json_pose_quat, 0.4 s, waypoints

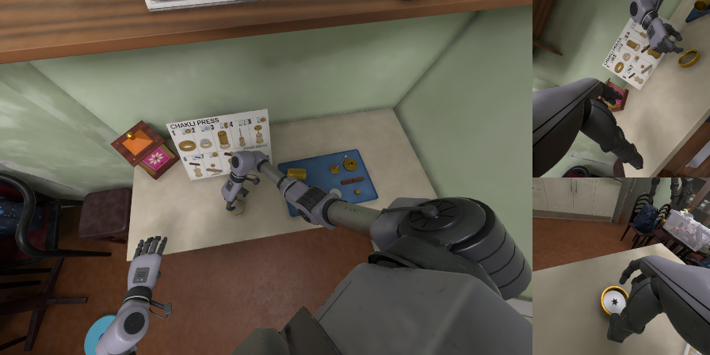R 440 -93 69, -22 -3 -98, 0 100 -3, 36, tips 14 12 114, 24 81 116, 5 43 71, -11 41 62, -27 37 57. L 439 240 201, 41 2 -91, -65 71 -28, 96, tips 15 12 123, 26 -105 124, 5 -106 125, -16 -106 122, -40 -102 103. Base. Camera 201 -38 913, 26 -25 -93, -68 -73 0
{"right": {"position": [0.440, -0.093, 0.069], "rotation": [0.109, -0.001, -0.994, 0.015], "gripper": 0.036, "thumb": [0.014, 0.012, 0.114], "index": [0.024, 0.081, 0.116], "middle": [0.005, 0.043, 0.071], "ring": [-0.011, 0.041, 0.062], "little": [-0.027, 0.037, 0.057]}, "left": {"position": [0.439, 0.240, 0.201], "rotation": [0.195, -0.376, 0.903, -0.071], "gripper": 0.096, "thumb": [0.015, 0.012, 0.123], "index": [0.026, -0.105, 0.124], "middle": [0.005, -0.106, 0.125], "ring": [-0.016, -0.106, 0.122], "little": [-0.040, -0.102, 0.103]}, "base": [0.000, 0.000, 0.000]}

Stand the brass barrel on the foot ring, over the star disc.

{"right": {"position": [0.436, -0.102, 0.080], "rotation": [0.111, -0.001, -0.994, 0.015], "gripper": 0.037, "thumb": [0.015, 0.011, 0.114], "index": [0.024, 0.082, 0.115], "middle": [0.005, 0.044, 0.074], "ring": [-0.012, 0.040, 0.065], "little": [-0.027, 0.038, 0.059]}}
